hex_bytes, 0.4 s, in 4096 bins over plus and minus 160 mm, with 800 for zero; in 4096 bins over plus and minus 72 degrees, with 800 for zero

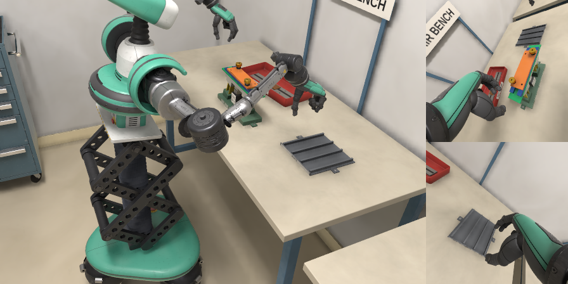R 327 676 1138, 1 100 0, 91 -1 40, 65, tips 15 6 125, 24 86 126, 6 87 125, -10 40 66, -21 39 59. L 61 617 1625, 0 100 0, -97 0 25, 36, tips 15 -21 124, 24 -72 125, 6 -72 125, -9 -41 65, -21 -39 59. Base. Camera 1750, 1 58 81, 100 -2 0

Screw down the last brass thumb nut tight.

80080080080080080051280080080080080080080080080080080080080080080058F9E08117FE7FC63DA29800800800800800800800800800800800800800800800800800800
